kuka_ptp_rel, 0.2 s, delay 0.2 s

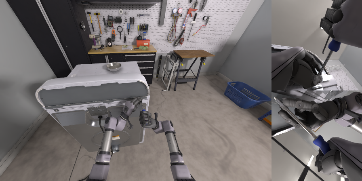R joints 34 -1 61 143 -92 91, 555 -62 966, -10 -2 99, -4 100 1, 0, tips 19 64 106, 21 42 75, 5 37 66, -11 33 63, -26 33 58. L joints 34 -8 68 121 -45 -110, 695 -33 903, 70 -71 -4, -3 2 -100, 6, tips 16 -38 124, 22 -62 125, 5 -56 125, -11 -37 59, -27 -36 54. Torso joints 262. Base. Head 0 40. Camera 242 0 1385, 76 0 -65, 0 -100 0

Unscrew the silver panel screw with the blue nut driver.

R: PTP_REL {A1 1.08, A2 -0.58, A3 9.23, A4 -18.72, A5 -4.03, A6 9.35}
R: SET_thumb({thumb_x 0.8, thumb_y 0.8, thumb_z -1.7})
R: SET_middle({middle_x 0.0, middle_y 3.0, middle_z 4.9})
R: SET_little({little_x -0.1, little_y 3.4, little_z 3.1})
L: PTP_REL {A1 0.00, A2 0.05, A3 0.03, A4 -0.01, A5 0.00, A6 0.05}
L: GRIP(0.0)
